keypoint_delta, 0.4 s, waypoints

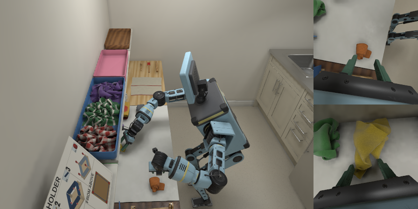R -244 1320 1163, -59 77 -23, -33 3 94, 68. L 28 1150 818, -1 94 34, 100 -1 4, 51. Base. Camera 1348, 1 62 78, 100 -2 0

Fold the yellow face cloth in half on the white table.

R500500500499499504502499496 L500500500 B500500500
